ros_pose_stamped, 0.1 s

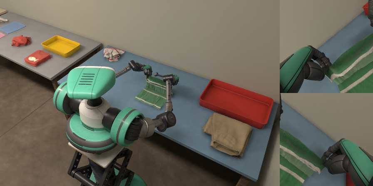R 712 -106 160, 19 9 -98, 97 10 20, 0, tips 14 46 122, 22 57 126, 1 52 125, -12 47 122, -27 49 109. L 711 90 159, 19 -10 -98, -97 14 -20, 0, tips 14 -50 120, 24 -57 126, 4 -60 127, -13 -50 122, -27 -52 109. Base. Camera -497 -650 1296, 60 41 -68, 55 -84 -3
right_pose: {position: {x: 0.7117, y: -0.1065, z: 0.1596}, orientation: {x: 0.662, y: 0.742, z: 0.097, w: 0.041}}
right_gripper: {position: 0.0000}
right_thumb: {thumb_x: 0.0140, thumb_y: 0.0457, thumb_z: 0.1217}
right_index: {index_x: 0.0215, index_y: 0.0569, index_z: 0.1265}
right_middle: {middle_x: 0.0012, middle_y: 0.0517, middle_z: 0.1251}
right_ring: {ring_x: -0.0124, ring_y: 0.0474, ring_z: 0.1217}
right_little: {little_x: -0.0274, little_y: 0.0492, little_z: 0.1093}
left_pose: {position: {x: 0.7106, y: 0.0903, z: 0.1585}, orientation: {x: -0.648, y: 0.754, z: -0.098, w: 0.040}}
left_gripper: {position: 0.0000}
left_thumb: {thumb_x: 0.0136, thumb_y: -0.0498, thumb_z: 0.1200}
left_index: {index_x: 0.0237, index_y: -0.0575, index_z: 0.1257}
left_middle: {middle_x: 0.0041, middle_y: -0.0596, middle_z: 0.1270}
left_ring: {ring_x: -0.0129, ring_y: -0.0496, ring_z: 0.1219}
left_little: {little_x: -0.0274, little_y: -0.0521, little_z: 0.1094}
base: {forward: 0.0000, left: 0.0000, turn_left: 0.000}

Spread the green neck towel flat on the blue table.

right_pose: {position: {x: 0.7394, y: -0.1070, z: 0.1754}, orientation: {x: 0.659, y: 0.740, z: 0.120, w: 0.062}}
right_thumb: {thumb_x: 0.0213, thumb_y: 0.0802, thumb_z: 0.0998}
right_index: {index_x: 0.0192, index_y: 0.0294, index_z: 0.1131}
right_middle: {middle_x: 0.0049, middle_y: 0.0404, middle_z: 0.1190}
right_ring: {ring_x: -0.0124, ring_y: 0.0481, ring_z: 0.1217}
right_little: {little_x: -0.0273, little_y: 0.0496, little_z: 0.1093}
left_pose: {position: {x: 0.7380, y: 0.0904, z: 0.1743}, orientation: {x: -0.645, y: 0.752, z: -0.124, w: 0.064}}
left_thumb: {thumb_x: 0.0202, thumb_y: -0.0783, thumb_z: 0.1017}
left_index: {index_x: 0.0197, index_y: -0.0346, index_z: 0.1149}
left_middle: {middle_x: 0.0046, middle_y: -0.0430, middle_z: 0.1188}
left_ring: {ring_x: -0.0128, ring_y: -0.0504, ring_z: 0.1219}
base: {forward: 0.0000, left: -0.0001, turn_left: 0.000}
